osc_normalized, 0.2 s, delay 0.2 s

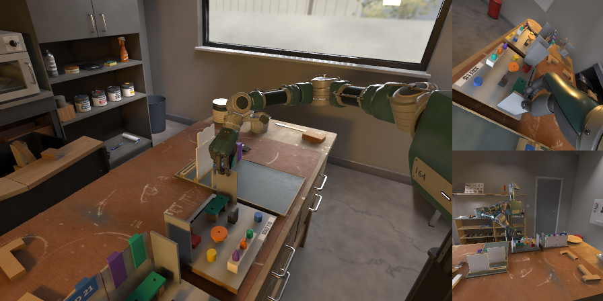R 517 -299 161, -2 -1 -100, 49 87 -2, 1, tips 15 40 124, 25 56 126, 6 56 125, -9 38 59, -21 41 53. Base. Camera 535 458 656, -2 -87 -49, -100 0 2

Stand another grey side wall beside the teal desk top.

[0.002, 0.002, 0.000, 0.000, 0.000, 0.000, 1.00, 0.000, 0.000, 0.000, 0.000, 0.000, 0.000, 0.000, 0.000, 0.000, 0.000, 0.000, 0.000, 0.000, 0.000, 0.000, 0.000, 0.000, 0.000]
